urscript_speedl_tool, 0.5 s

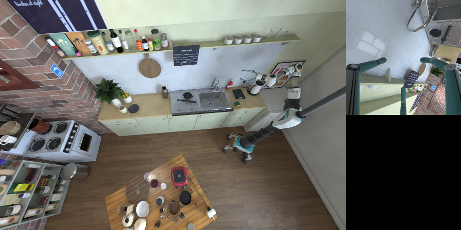R 828 1004 1151, -73 26 63, -65 0 -76, 113, tips 0 -63 199, 54 31 199, -55 31 200. Base. Camera 1698, -3 87 50, 100 4 0

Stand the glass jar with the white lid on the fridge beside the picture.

speedl(in_tool([0.000, -0.001, 0.000, 0.00, 0.00, 0.00]), a=5)
rq_move(90)
set_thumb([0.000, 0.000, 0.000])
set_index([0.000, 0.000, 0.000])
set_middle([0.000, 0.000, 0.000])
set_base([-0.083, 0.044, 0.575])
